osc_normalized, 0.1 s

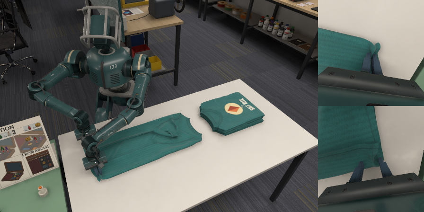R 447 -33 33, 0 -1 -100, 55 -83 1, 43. L 621 85 21, 9 6 -99, 55 -83 0, 6. Base. Camera 1253 500 1084, -74 -11 -66, -14 99 -1

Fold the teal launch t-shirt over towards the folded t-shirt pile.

[-0.002, -0.001, -0.012, 0.007, 0.003, 0.002, 0.22, 0.000, 0.000, 0.000, 0.000, 0.000, 0.000, 0.91, 0.000, 0.000, 0.000]
